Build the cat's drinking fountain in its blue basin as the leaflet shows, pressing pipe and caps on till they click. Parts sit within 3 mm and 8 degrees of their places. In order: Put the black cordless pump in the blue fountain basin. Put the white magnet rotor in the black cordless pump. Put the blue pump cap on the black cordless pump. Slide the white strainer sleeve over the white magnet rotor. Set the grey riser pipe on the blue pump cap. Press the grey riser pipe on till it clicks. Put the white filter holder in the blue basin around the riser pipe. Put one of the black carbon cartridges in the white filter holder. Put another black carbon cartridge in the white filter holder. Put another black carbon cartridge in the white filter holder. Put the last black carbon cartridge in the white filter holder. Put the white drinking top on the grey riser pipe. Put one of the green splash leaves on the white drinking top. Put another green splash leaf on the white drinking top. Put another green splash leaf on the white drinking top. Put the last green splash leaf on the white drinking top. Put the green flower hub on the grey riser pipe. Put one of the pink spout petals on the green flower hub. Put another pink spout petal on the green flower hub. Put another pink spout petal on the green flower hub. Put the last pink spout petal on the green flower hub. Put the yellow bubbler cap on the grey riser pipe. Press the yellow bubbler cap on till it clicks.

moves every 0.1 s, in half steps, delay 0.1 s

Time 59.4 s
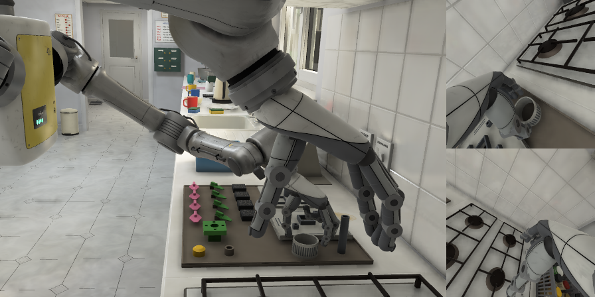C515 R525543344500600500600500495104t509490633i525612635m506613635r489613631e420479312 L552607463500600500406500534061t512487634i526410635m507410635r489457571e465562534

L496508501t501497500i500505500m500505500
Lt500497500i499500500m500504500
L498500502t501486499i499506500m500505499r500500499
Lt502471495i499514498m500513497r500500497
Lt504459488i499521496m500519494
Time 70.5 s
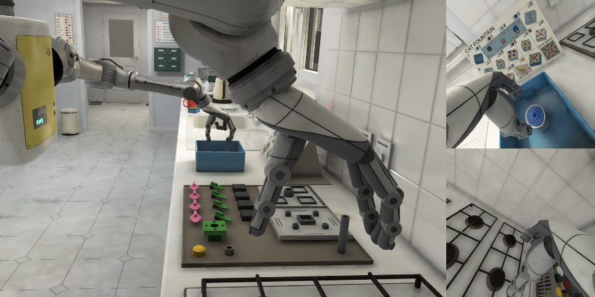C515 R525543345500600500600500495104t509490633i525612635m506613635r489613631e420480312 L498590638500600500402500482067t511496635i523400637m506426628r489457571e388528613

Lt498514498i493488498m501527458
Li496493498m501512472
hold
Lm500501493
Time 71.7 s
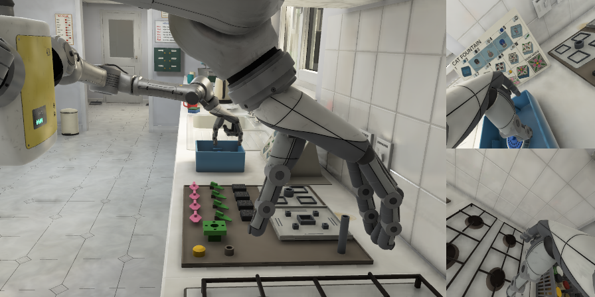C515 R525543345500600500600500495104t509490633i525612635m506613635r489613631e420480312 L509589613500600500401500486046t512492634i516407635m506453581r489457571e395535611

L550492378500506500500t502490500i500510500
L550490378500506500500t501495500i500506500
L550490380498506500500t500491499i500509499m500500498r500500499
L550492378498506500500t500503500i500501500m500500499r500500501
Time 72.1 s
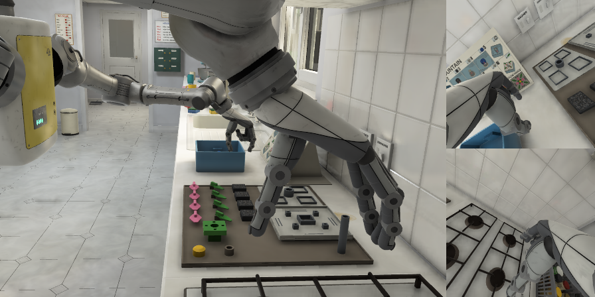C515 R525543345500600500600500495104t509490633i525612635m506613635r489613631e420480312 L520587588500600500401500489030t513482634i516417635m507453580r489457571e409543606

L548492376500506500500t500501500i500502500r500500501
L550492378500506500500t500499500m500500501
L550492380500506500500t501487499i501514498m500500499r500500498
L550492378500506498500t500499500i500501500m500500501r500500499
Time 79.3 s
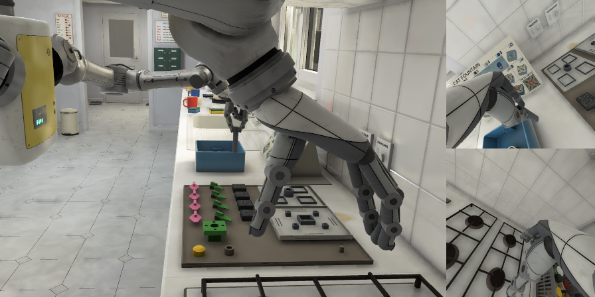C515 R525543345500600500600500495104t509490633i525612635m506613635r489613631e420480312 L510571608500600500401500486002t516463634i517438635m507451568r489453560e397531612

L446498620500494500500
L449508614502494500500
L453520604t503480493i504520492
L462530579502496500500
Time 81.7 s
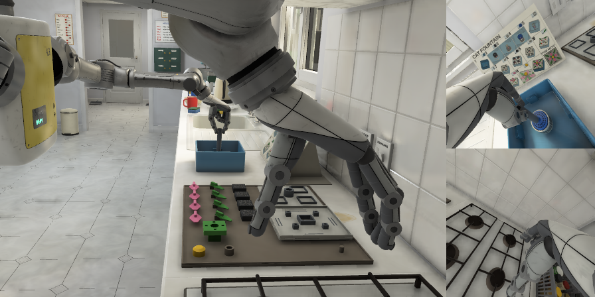C515 R525543345500600500600500495104t509490633i525612635m506613635r489613631e420480312 L498582638502600500402502482002t516463633i517438635m507452568r489454561e387530613

Lt504484495i503515494
L498506500t500491497i501509496r500499499
L496498499t500490497i501510496m500500499
Lt499505503i499492503m500501512r500503510
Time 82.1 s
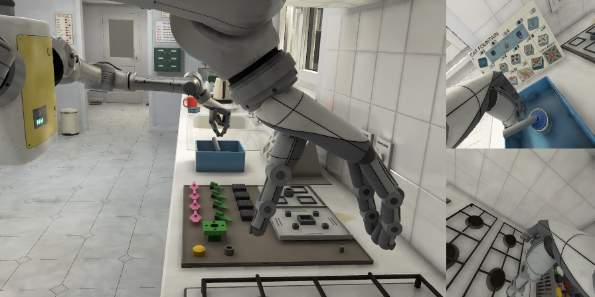C515 R525543345500600500600500495104t509490633i525612635m506613635r489613631e420480312 L498585638502600500402502482000t518457632i518445633m507451568r489453560e387531613

Lt499499500i500499500m500502511r500503510
Lt499505502i499494502m500500505r500500507
L497498506496500499500t499505501i499494501m500500502r500500503
L491498521488498498500t498509501i498490501m500500502
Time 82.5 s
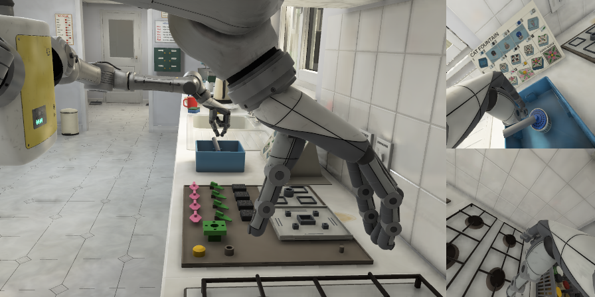C515 R525543345500600500600500495104t509490633i525612635m506613635r489613631e420480312 L498585639502600499402502482000t517461634i517438635m507453578r489456570e387531613

L487498536480496497500t499510500i499490500
L486498542475494494500t498511500i499489500
L483500544473494494500t499510500i500490501
L483502544473494494500t499506500
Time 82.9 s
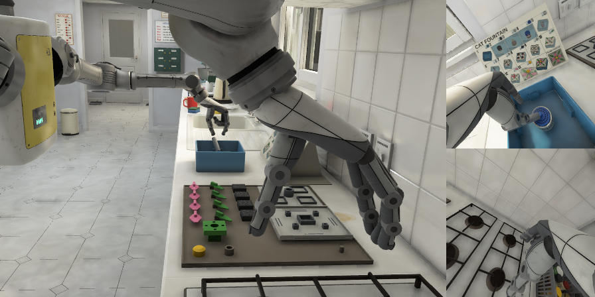C515 R525543345500600500600500495104t509490633i525612635m506613635r489613631e420480312 L496585646506598482402502478018t515473634i516425635m507453580r489457572e389532612

L485504544475494494500i500497500
L485508544474494496500
L486508542474496496500
L486510538476496497500
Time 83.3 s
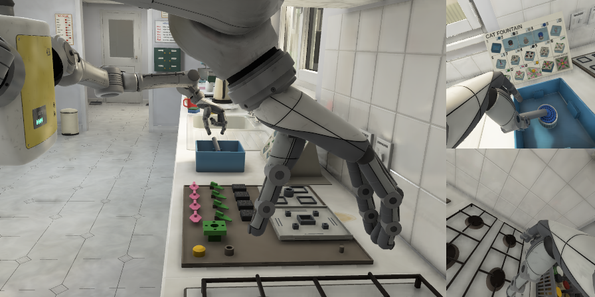C515 R525543345500600500600500495104t509490633i525612635m506613635r489613631e420480312 L493586655511592463403501474022t514476634i516422635m507453580r489457572e399535611

L487510531480496497500
hold
L496500501498498500500
hold
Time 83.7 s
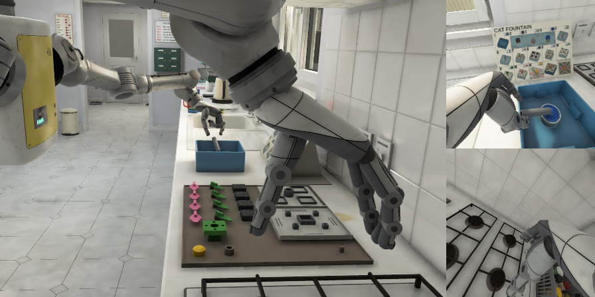C515 R525543345500600500600500495104t509490633i525612635m506613635r489613631e420480312 L492588659513588455404500472022t514476634i516422635m507453580r489457572e407535609

hold
hold
L501510492
L502522486500502500500
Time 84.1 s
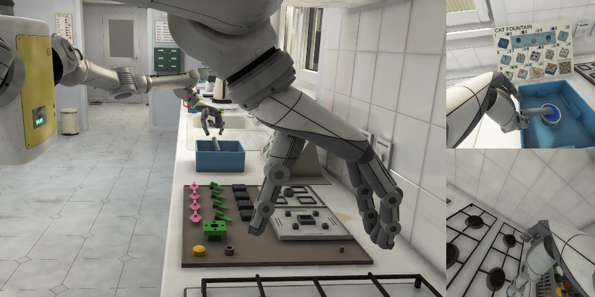C515 R525543345500600500600500495104t509490633i525612635m506613635r489613631e420480312 L492589659513588455404500472022t514476634i516422635m507453580r489457572e406536609

L502526484
L500524484
L500520486
L499516490
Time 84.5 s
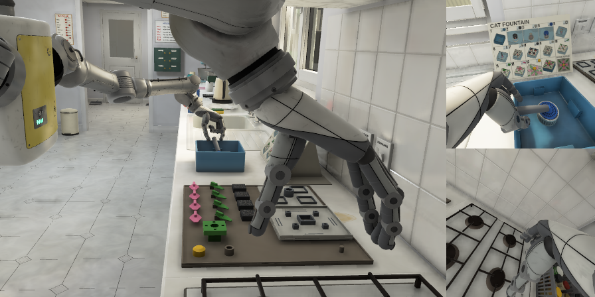C515 R525543345500600500600500495104t509490633i525612635m506613635r489613631e420480312 L493594656512588455404500473022t514476634i516422635m507453580r489457572e405539608

L499508494502502500500
L499504496
L499500496500500500500
hold
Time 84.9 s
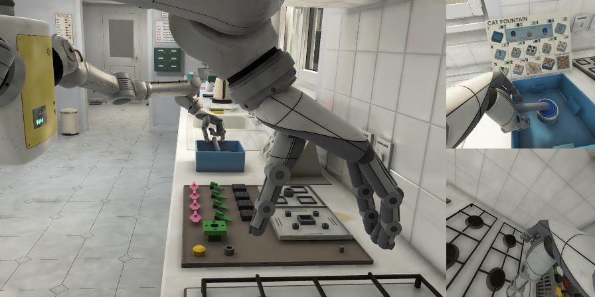C515 R525543345500600500600500495104t509490633i525612635m506613635r489613631e420480312 L493596655512589455404500474022t514476634i516422635m507453580r489457572e406540608

hold
hold
Lt501497500i500501500
Lt501494500i500505500
hold
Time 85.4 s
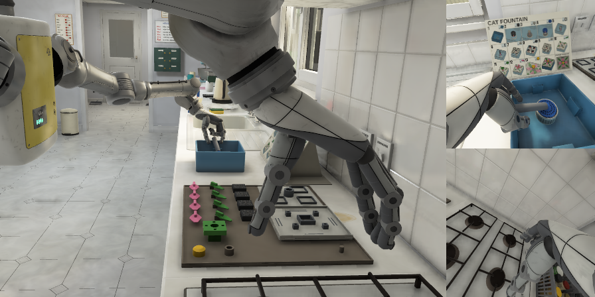C515 R525543345500600500600500495104t509490633i525612635m506613635r489613631e420480312 L493596655512589455404500473018t515473634i517424635m507453580r489457572e405540608

Lt501495500i500505500
Lt501496500i500505500
Lt501496500i500505500
Lt501496500i500505500
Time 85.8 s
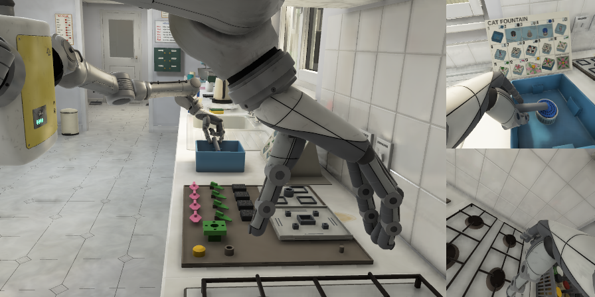C515 R525543345500600500600500495104t509490633i525612635m506613635r489613631e420480312 L493596655512588455404500473009t516467634i517430636m507453580r489457572e405540608

Lt501496500i500505500
Lt500496500i500505500
Lt500500499i500502500
Lt501486495i502515494m500500498r500500498
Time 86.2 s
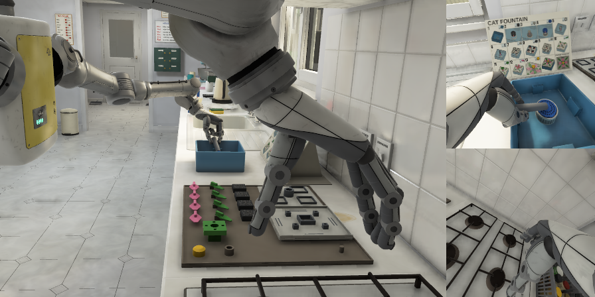C515 R525543345500600500600500495104t509490633i525612635m506613635r489613631e420480312 L493596655512589455404500473005t516465634i516434636m507453580r489457572e406540608

Lt503471488i505529487m500500496r500500497
Lt505461482i508537480r500500497
Lt505462482i507535481m500500497r500500497
Lt505463482i506536480m500500497r500500497
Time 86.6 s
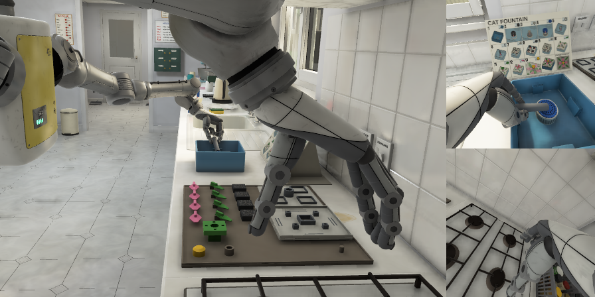C515 R525543345500600500600500495104t509490633i525612635m506613635r489613631e420480312 L493596655512589455404500473002t516463634i517436635m507453576r489457568e405540608

Lt504463481m500500497r500500497
Lt505463481m500500497r500500497
L498496500t504463481m500500497r500499497
L498494502t504464482m500500497r500499497
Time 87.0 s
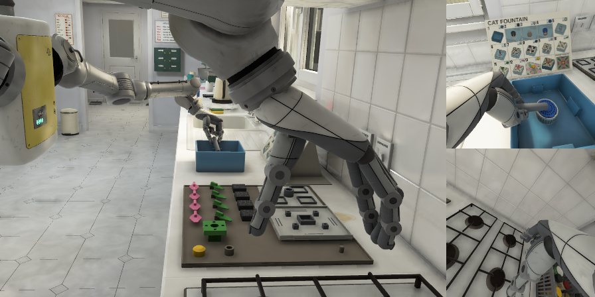C515 R525543345500600500600500495104t509490633i525612635m506613635r489613631e420480312 L493596655512588455404500473002t516462633i517436635m507453572r489456564e406540608

L496488501t504464482m500500497
L496476501506500501500t504464482m500499497r500499498
L498466500512500504500t504463482
L499466494521500507500t504463482r499499499
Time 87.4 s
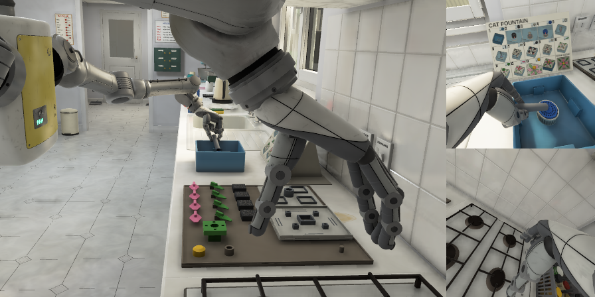C515 R525543345500600500600500495104t509490633i525612635m506613635r489613631e420480312 L493592656511590459404499473002t516462634i517436635m507452568r489455561e403538609

L499468490529500508500t504463482r499498499e451474515
L500472484533500507500t504463482e447468515
L501472482535500507500t504463482
L503476478535500509500t504463482
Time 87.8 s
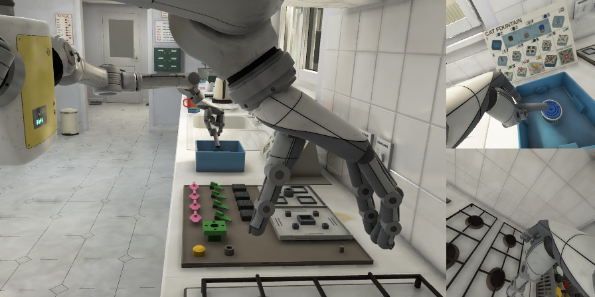C515 R525542345500600500600500495104t509490633i525612635m506613635r489613631e420480312 L493587654505598482404499473002t516462634i517436635m507452568r488453560e392531612

L503478476533500509500t504463482
L506480475535502507500t504463482
L506484473535502507500t504464482
L504488470535500509500t504464482
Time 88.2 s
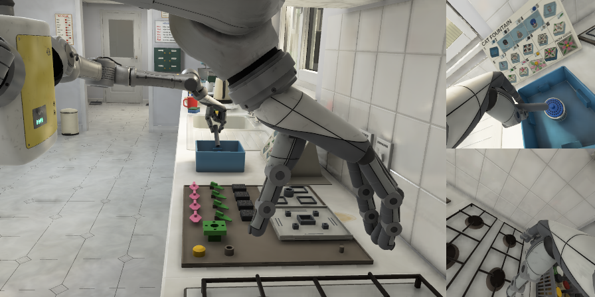C515 R525543345500600500600500495104t509490633i525612635m506613635r489613631e420480312 L494583650498600507404500474002t516462634i517436635m507452568r488453560e387526613

L504490470535500509500t504463482
L507492469535500509500t504463482
L507494469535500509500t504463482
L506496471535500509500t504464482
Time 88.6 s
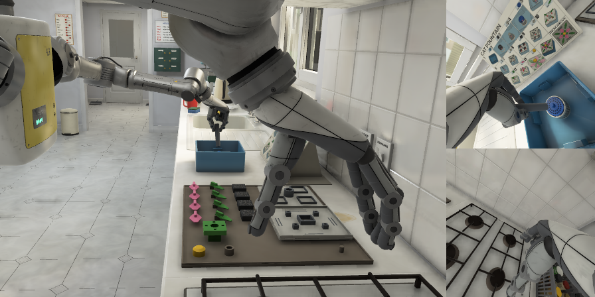C515 R525543345500600500600500495104t509490633i525612635m506613635r489613631e420480312 L496581645491594533404500473002t516462634i517436635m507452568r488453560e388528613

L506496471535502509500t504464482
L507500469535502509500t504463482
L506504471533500509500t504463482
L506510475525500508500t504464482
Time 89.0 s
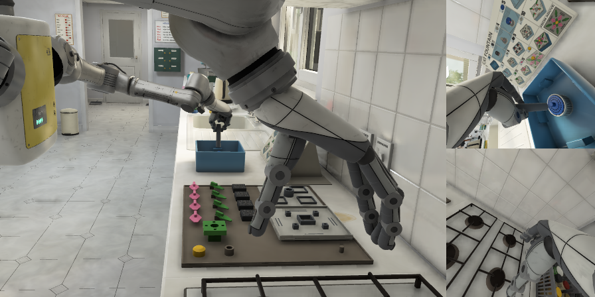C515 R525543345500600500600500495104t509490633i525612635m506613635r489613631e420480312 L497581640486582556403501474002t516462634i517436635m507452568r488453560e392533612

L503516480514500504500t504464482
L500512488506500501500t504464482
Lt504463482
L496500499t504463482
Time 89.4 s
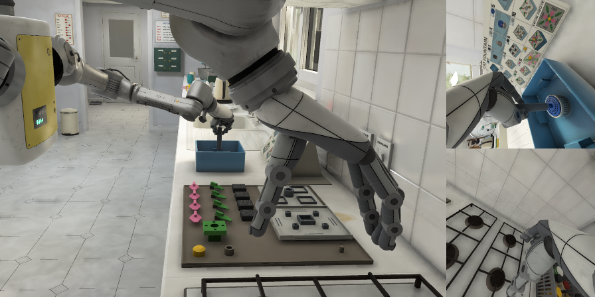C515 R525543345500600500600500495104t509490633i525612635m506613635r489613631e420480312 L498583637484578561403501474002t516462634i517436635m507452568r488453560e394536611

Lt504464482
Lt504464482
Lt504464482
L498500500t504463482
L498506500t504463482
L498508502t504464482
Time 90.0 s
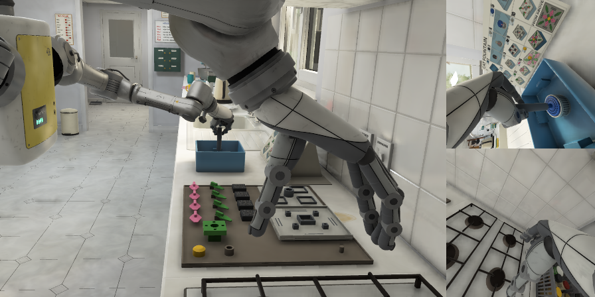C515 R525543345500600500600500495104t509490633i525612635m506613635r489613631e420480312 L498583637484578561403501474002t516462634i517436635m507452568r488453560e394537611

L498510502t504464482
L498512500500500498500t504464482
L498518500t504464482
L498516500t504464482
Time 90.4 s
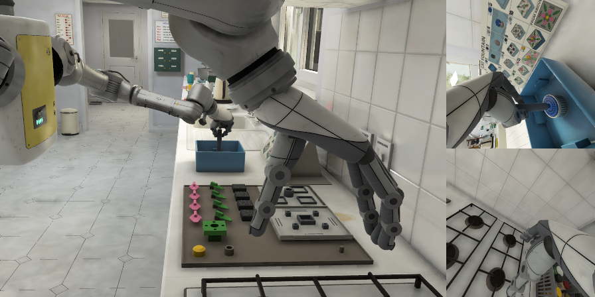C515 R525543345500600500600500495104t509490633i525612635m506613635r489613631e420480312 L498586637485578561403501474002t516463634i517436635m507452568r488453560e394539610

Lt504464482
Lt504464482
Lt504464482
Lt504464482
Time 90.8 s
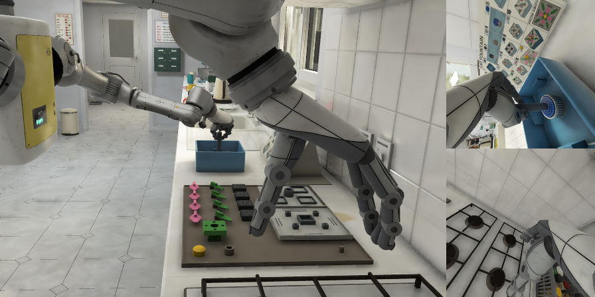C515 R525543345500600500600500495104t509490633i525612635m506613635r489613631e420480312 L498588637485578561403502474002t516463634i517436635m507452568r488453560e394540610

Lt502480493i504520492
Lt500499500i500501500
Lt500501500i499500500
Li499500500
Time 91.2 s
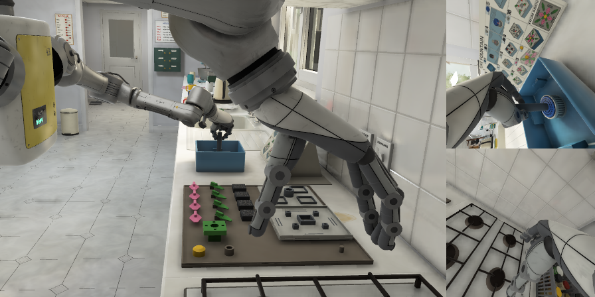C515 R525543345500600500600500495104t509490633i525612635m506613635r489613631e420480312 L498588637485578561403502474005t516465634i517434636m507452568r488453560e394540610

Lt500500499i500500499
Lt500500499i500499499
Lt499504499i499496499m500500501
Lt499509500i499491500m500501505r500502505
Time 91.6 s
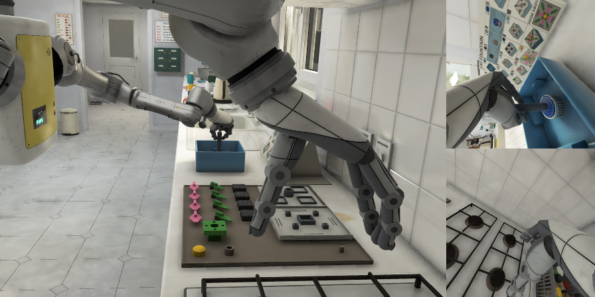C515 R525543345500600500600500495104t509490633i525612635m506613635r489613631e420480312 L498588637485578561403502474008t516466633i517432635m507452568r488453560e394540610

Lt498510501i499490501r500501505
Lt499506501i500495501m499501508r500501506
Lm499500507r501501505
Lm500500502r501501505
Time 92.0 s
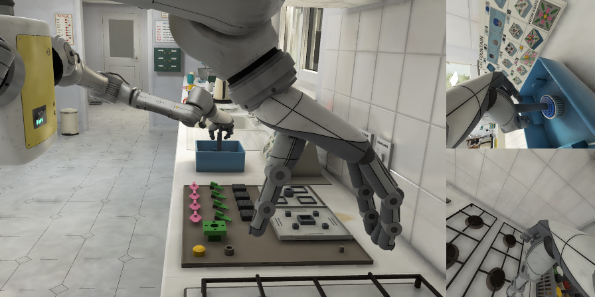C515 R525543345500600500600500495104t509490633i525612635m506613635r489613631e420480312 L498588637485578561403502474021t514475634i516423636m507453577r489455567e394540610

Lm500500502r500502504
Lm500500502r500501502
hold
L498496500
hold
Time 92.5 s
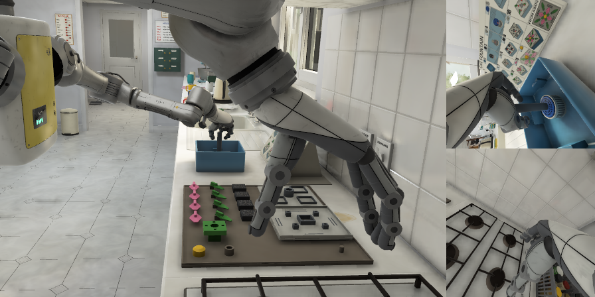C515 R525543345500600500600500495104t509490633i525612635m506613635r489613631e420480312 L498588637485578561403502474021t514475634i517423636m507453580r489457571e394540610

L498494500
L498490500492500499500
L497480504479500495500
L495472505471500494500
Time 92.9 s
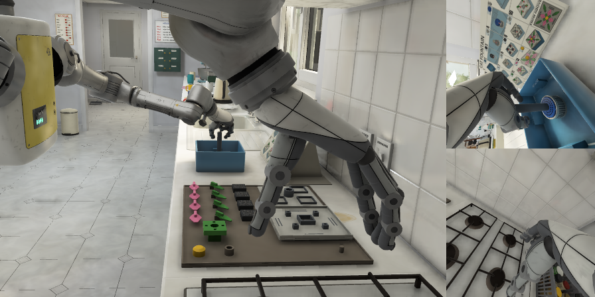C515 R525543345500600500600500495104t509490633i525612635m506613635r489613631e420480312 L498586637486582555404501474021t514475634i517423636m507453580r489457571e393537611

L495470505467500491500
L495470505467500491500e486462510
L495470505465500491500e488458510
L501470506465500491500e495466507
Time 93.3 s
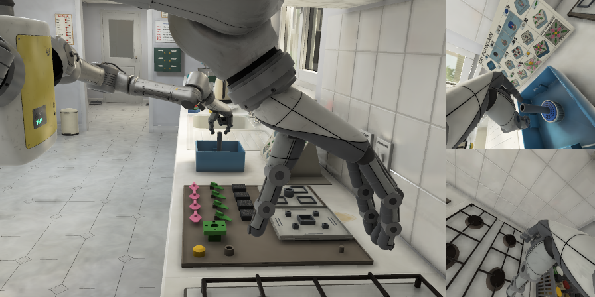C515 R525543345500600500600500495104t509490633i525612635m506613635r489613631e420480312 L498581638491594534404500474021t514475634i517423636m507453580r489457571e389529613

L507474507467500491500e504482503
L513480510467500493500
L516488512467500493500
L518498513471500492500
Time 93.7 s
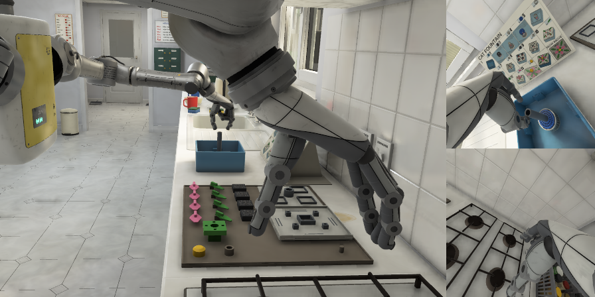C515 R525543345500600500600500495104t509490633i525612635m506613635r489613631e420479312 L501577639496599509403499474021t514475634i517423636m507453580r489457571e391526613

L517508509481500493500
L512512504
L504510501498500500500
L498508500
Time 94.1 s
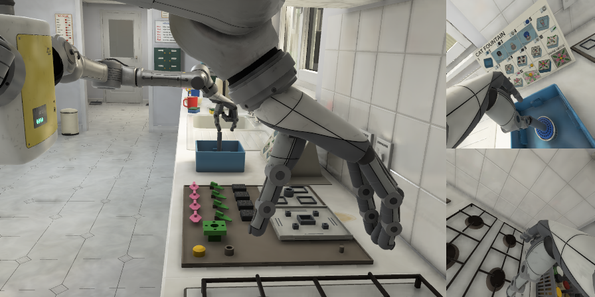C515 R525543345500600500600500495104t509490633i525612635m506613635r489613631e420479312 L504579640499600500403499474021t514475634i517423636m507453580r489457571e394528613

L496510499
L498514500
L498518500
L498520500
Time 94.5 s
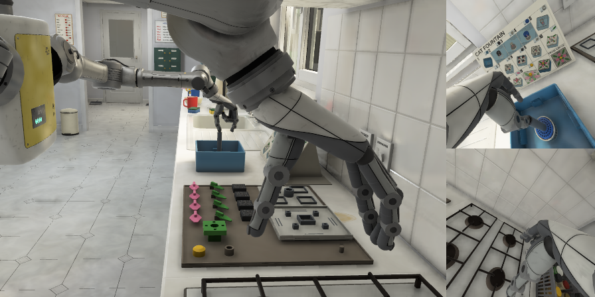C515 R525543344500600500600500495104t509490633i525612635m506613635r489613631e421479312 L504579640499600501403499474020t514475634i517423636m507453580r489457571e395529612

L498522500
hold
hold
L496506501i500503500
L496492501t501497501i500505500
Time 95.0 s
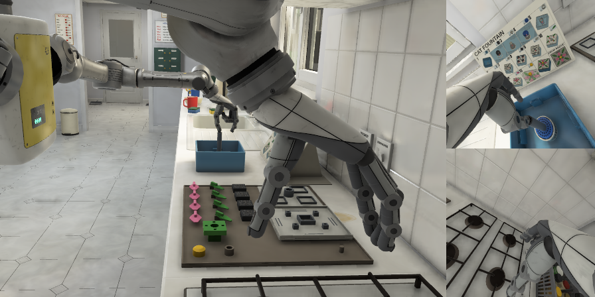C515 R525543344500600500600500495104t509490633i525612635m506613635r489613631e421479312 L504580640498600501403498474020t514475634i517423636m507453580r489457571e395529612

L498480502
L496470499t500499500
L494478497500500498500t500493498i500508498
Lt500498500i499501500
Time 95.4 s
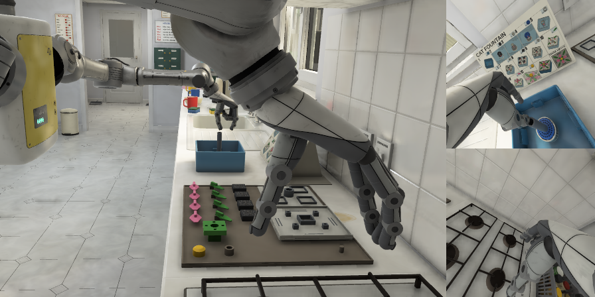C515 R525543345500600500600500495104t509490633i525612635m506613635r489613631e420479312 L504576640499600500403499474015t515473634i517428636m507453580r489457571e394527613

hold
L500498500
Li500498500
Lt499504501i500493501m500500505
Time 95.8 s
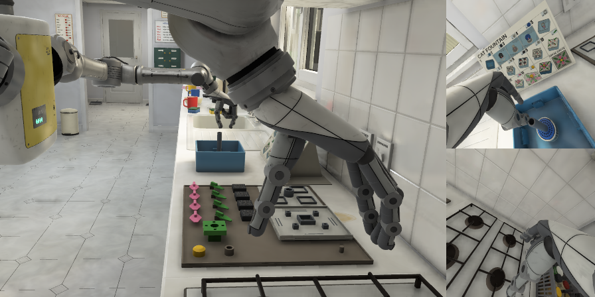C515 R525543345500600500600500495104t509490633i525612635m506613635r489613631e420479312 L504576640499600500403499474013t515471634i516429636m507453580r489457571e394527613

Lt497516502i500480502m499495524
Lt495529501i505469501m497470547
Lt495532498i506470498m498447546
Lt497523496i508480497m501442526
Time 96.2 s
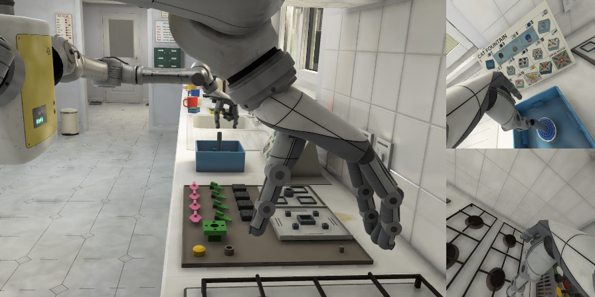C515 R525543345500600500600500495104t509490633i525612635m506613635r489613631e420479312 L504576640499600500403499474059t511494637i519401638m504436621r489457571e394527613

Lm503467506
Li503497499m502485500
hold
L499498496t501496501i501500500m500503500
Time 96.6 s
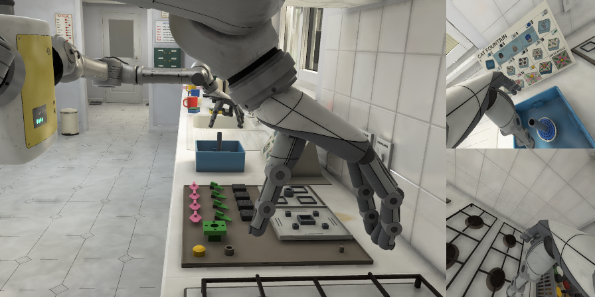C515 R525543345500600500600500495104t509490633i525612635m506613635r489613631e420479312 L504576640499600500403499474104t509510633i525390636m507389635r489457571e394527613

L509494479t501492501i500503500m500508500
L522492457500502500500t502490501i500506500m500511500
L541498427500504500500t502490500i500507499m500510500
L555510403500506500500t502490500m500510500
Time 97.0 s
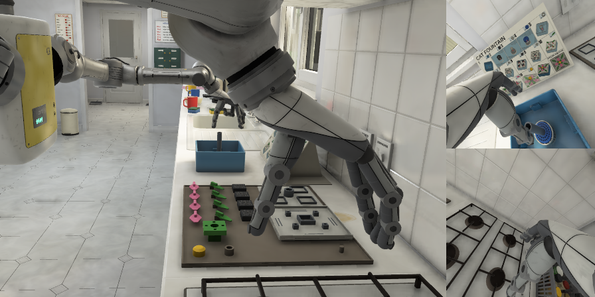C515 R525542345500600500600500495104t509490633i525612635m506613635r489613631e420479312 L508575634499600500403499475087t510501634i525397637m506398635r489457571e398529612

L562518390500506500500t502490500i500505499m500510500
L563524386500506500500t502490500i500507500m500510500
L563526386500508498500t501496500i500510500m500505500
L563526386500508498500t500497500i500510500m500503500
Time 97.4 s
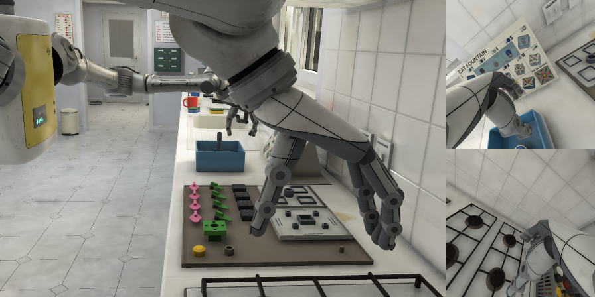C515 R525543345500600500600500495104t509490633i525612635m506613635r489613631e420479312 L521580611499600501402499479064t512488634i525405636m506411635r489457571e410538607

L563526386500506500500t500497500i500504500
L563528386498506500500t500501500
L565528386500508498500t500492499i500504500m500505499r500500499
L563530386500508498500t500499500i500501500m500501500r500500501e579534443
